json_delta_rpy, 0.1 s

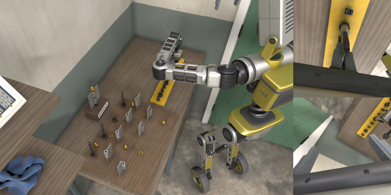R 404 -5 477, 0 0 -100, 0 100 0, 110. L 464 255 101, 0 0 -100, -71 -70 0, 3. Base. Camera -488 846 1082, 59 -26 -76, -40 -92 0

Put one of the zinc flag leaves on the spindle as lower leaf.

{"left": {"grip": 0.17}}
